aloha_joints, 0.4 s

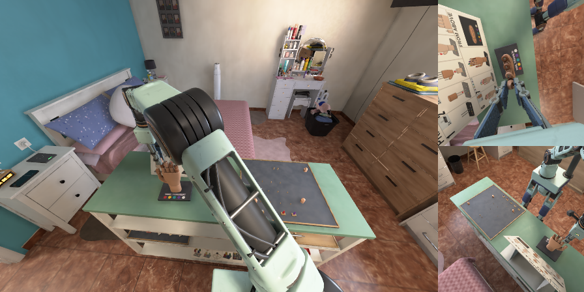R joints -54 42 -13 65 9 74 128, 450 441 1075, 0 0 -100, -100 -6 0, 17. Torso joints 398. Base. Camera 4 141 1544, 76 6 -65, 8 -100 0
[-0.934, 0.728, -0.225, 1.140, 0.154, 1.285, 2.229, 0.12, 0.398, 0.000, 0.000, 0.000]

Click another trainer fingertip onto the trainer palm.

[-0.934, 0.744, -0.224, 1.151, 0.156, 1.263, 2.228, 0.00, 0.398, 0.000, 0.000, 0.000]
